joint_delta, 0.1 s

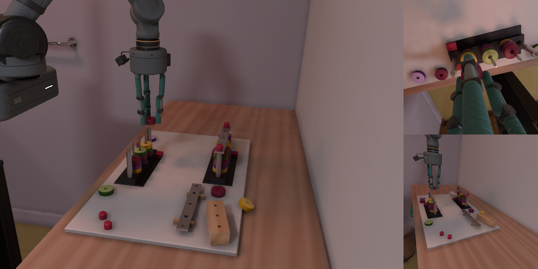R joints 22 -71 28 120 -9 37 8, 418 181 154, 0 1 -100, 49 -87 -1, 34. Torso joints 892. Base. Camera 722 -754 504, -15 91 -38, 98 17 3

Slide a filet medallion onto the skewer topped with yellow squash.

R500494500505502493508494
